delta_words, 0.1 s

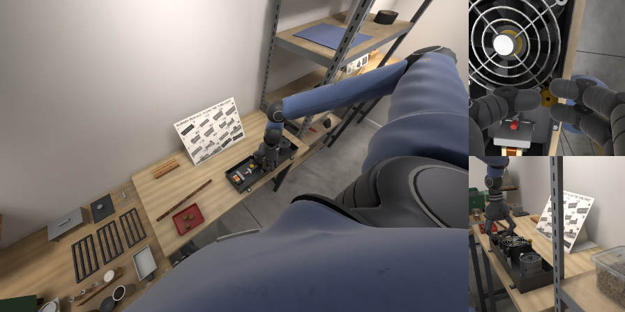R 169 768 473, 0 100 1, 65 0 -76, 8, tips 0 -18 158, 15 12 160, -15 14 161. Base. Head -24 55. Camera 1722, 0 82 57, 100 0 0

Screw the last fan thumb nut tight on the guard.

R left 1 down 1 near 1 cw 24 close 8t500509496i500494496m500491496 B500500500
